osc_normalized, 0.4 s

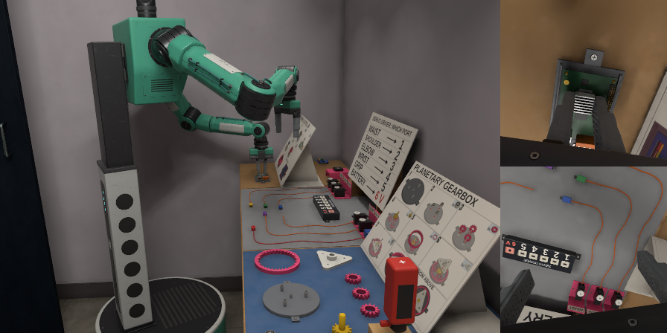R 454 -351 289, 0 0 -100, 0 100 0, 110. L 543 9 29, 0 0 -100, 90 -44 0, 20. Base. Camera -374 -1618 563, 45 85 -26, 88 -47 -3

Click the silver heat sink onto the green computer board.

[-0.002, 0.001, 0.001, 0.000, 0.000, 0.000, -1.00, -0.001, 0.000, -0.056, 0.000, 0.000, 0.000, 1.00, 0.000, 0.000, 0.000]
